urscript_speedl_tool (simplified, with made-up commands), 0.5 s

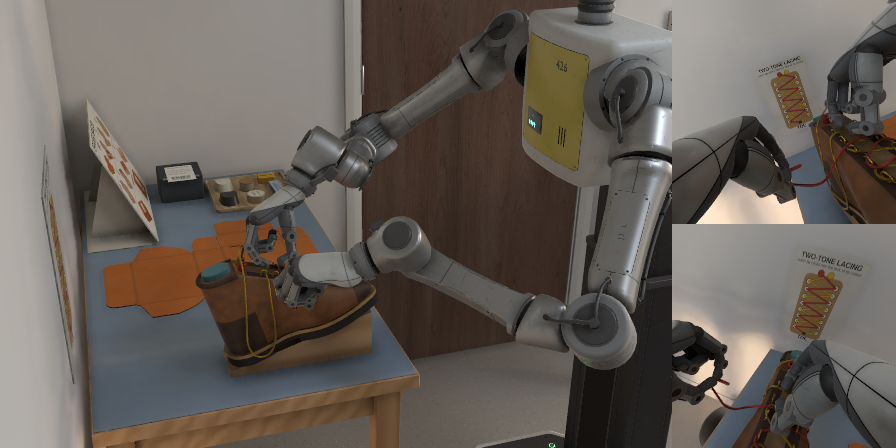R -127 726 1416, 5 93 -35, -96 -5 -28, 4, tips 17 36 122, 19 66 124, 7 47 80, -11 44 71. L -91 748 1308, -47 86 19, 87 42 26, 0, tips 19 -44 122, 20 -57 123, 7 -48 69, -11 -46 61. Base. Camera 935, -1 41 91, 100 2 0

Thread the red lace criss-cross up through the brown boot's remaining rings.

right: speedl(in_tool([-0.002, 0.000, -0.001, 0.00, 0.00, 0.00]), a=5)
right: rq_move(244)
right: set_thumb([0.000, 0.000, 0.000])
right: set_index([0.000, 0.000, 0.000])
right: set_middle([0.000, 0.000, 0.000])
right: set_ring([0.000, 0.000, 0.000])
left: speedl(in_tool([0.105, -0.010, 0.022, 0.01, 0.00, 0.00]), a=5)
left: rq_move(255)
left: set_thumb([-0.002, 0.008, 0.003])
left: set_index([-0.002, -0.009, 0.005])
left: set_middle([0.000, 0.000, 0.001])
left: set_ring([-0.001, -0.001, -0.002])
set_base([0.000, 0.000, 0.000])
